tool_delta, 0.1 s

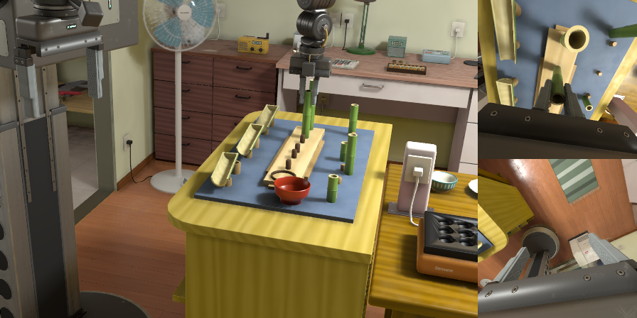R -242 262 849, 0 100 0, -53 0 -85, 110. L 211 487 1644, 0 100 0, 96 0 -28, 22. Base. Camera 629, 1 38 93, 100 -3 0

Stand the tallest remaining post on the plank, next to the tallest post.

R501499500500500500500 L503499512501500500478 B500500500
